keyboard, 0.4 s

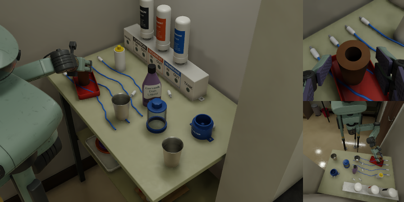R -292 859 1168, 6 64 77, 100 0 -7, 66. Base. Camera 963, 0 67 74, 100 0 0

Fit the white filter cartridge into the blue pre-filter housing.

> d46 r38 w14 i1 e4 z8
